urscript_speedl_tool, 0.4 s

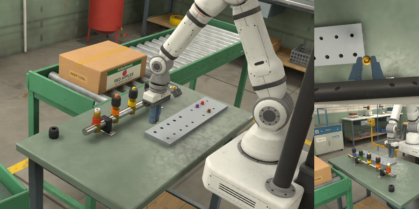R 84 774 1413, 1 100 0, -59 1 -81, 18. Base. Camera 866, 6 45 89, 99 -12 0

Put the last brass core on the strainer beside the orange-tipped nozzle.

speedl(in_tool([-0.157, 0.124, -0.084, 0.00, 0.00, 0.00]), a=5)
rq_move(227)
set_base([0.000, 0.000, 0.000])
